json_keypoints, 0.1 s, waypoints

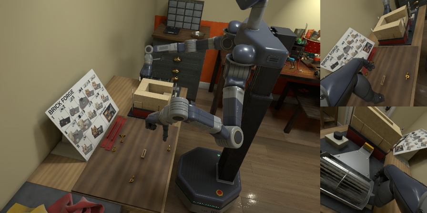R 583 -193 36, -6 0 -100, 0 100 0, 32, tips 14 13 125, 15 77 126, 6 44 74, -10 41 66, -21 39 60. L 379 459 192, 0 0 -100, -76 65 0, 80, tips 15 1 124, 24 -94 126, 7 -94 126, -10 -41 66, -21 -39 60. Base. Camera 282 1131 832, 12 -80 -59, -98 -20 8
{"right": {"points": [589.5, -193.3, 155.3, 582.5, -219.6, 35.5, 582.7, -167.2, 35.5], "thumb": [14.2, 12.8, 124.7], "index": [14.8, 77.1, 125.7], "middle": [6.5, 43.5, 74.2], "ring": [-10.0, 40.5, 66.1], "little": [-21.3, 39.3, 59.8]}, "left": {"points": [379.3, 459.7, 311.7, 341.4, 491.5, 191.5, 417.6, 427.0, 191.8], "thumb": [15.1, 0.7, 124.4], "index": [23.6, -94.1, 125.9], "middle": [6.6, -94.2, 125.6], "ring": [-10.1, -40.5, 66.1], "little": [-21.4, -39.2, 59.7]}, "base": [0.0, 0.0, 0.000]}

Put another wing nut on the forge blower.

{"right": {"points": [591.5, -187.0, 155.4, 585.3, -205.3, 35.5, 585.3, -168.1, 35.6], "thumb": [15.2, 19.8, 123.7], "index": [14.8, 77.0, 125.7], "middle": [6.5, 43.6, 73.3], "ring": [-10.0, 40.6, 66.1], "little": [-20.5, 38.6, 59.1]}, "left": {"points": [379.3, 460.1, 311.4, 341.5, 491.8, 191.3, 417.5, 427.4, 191.6], "thumb": [15.2, 0.1, 124.4], "index": [23.7, -94.0, 125.9], "middle": [6.6, -94.0, 125.6], "ring": [-10.1, -40.5, 65.6], "little": [-20.8, -39.4, 59.2]}, "base": [0.0, 0.3, 0.001]}
